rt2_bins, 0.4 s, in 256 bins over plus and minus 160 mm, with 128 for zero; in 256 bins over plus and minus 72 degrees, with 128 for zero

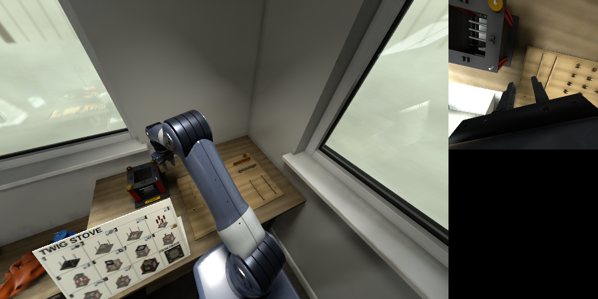R 598 156 210, 0 0 -100, 50 -87 0, 36. Base. Camera 16 115 813, 66 -31 -69, -43 -90 0

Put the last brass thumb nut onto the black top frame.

0 128 129 128 128 128 128 172 128 109 128
